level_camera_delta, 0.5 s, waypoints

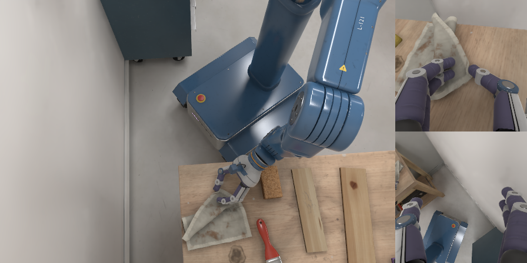R -317 597 604, -19 81 -55, -86 14 50, 126, tips 0 -75 146, 12 74 147, -12 74 147. L 69 943 129, -62 63 -47, -40 27 88, 21, tips 0 20 145, 12 -18 147, -12 -18 147. Camera 1721, 0 95 32, 100 0 0

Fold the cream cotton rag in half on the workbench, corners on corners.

R500500499500500500500 L504501495490509492483t500491500i500509500m500509500
